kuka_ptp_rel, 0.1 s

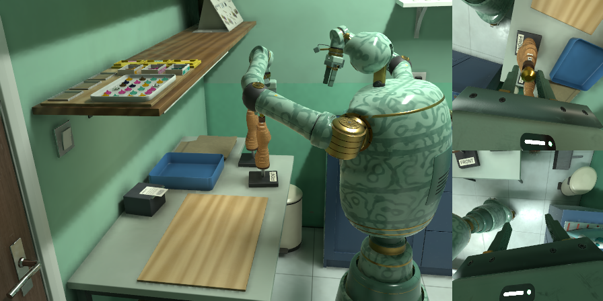R joints 117 70 -84 84 -122 131 -72, 481 -435 322, 11 23 -97, 70 -71 -9, 70. L joints 113 8 -84 69 -126 130 141, 521 20 304, 0 0 -100, 83 56 0, 36. Torso joints 316. Base. Camera -478 1397 843, 61 -70 -38, -77 -64 -5

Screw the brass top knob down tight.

R: PTP_REL {A1 0.08, A2 -0.06, A3 -0.04, A4 -0.14, A5 -0.04, A6 0.07, A7 -0.11}
L: PTP_REL {A1 -0.23, A2 -0.29, A3 0.56, A4 -0.47, A5 -0.97, A6 0.81, A7 5.72}
